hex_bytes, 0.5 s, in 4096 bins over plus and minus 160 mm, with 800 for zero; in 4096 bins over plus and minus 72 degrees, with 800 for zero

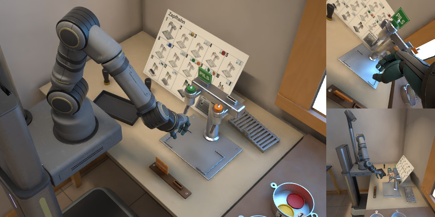R 58 1019 833, 2 100 2, 73 -3 68, 16, tips 12 25 105, 20 54 105, 5 53 105. Base. Camera 1198, 1 73 68, 100 -1 0

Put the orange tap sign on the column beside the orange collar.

85E57EB8B81D8027F6CC9800800800800800800800800800800800800
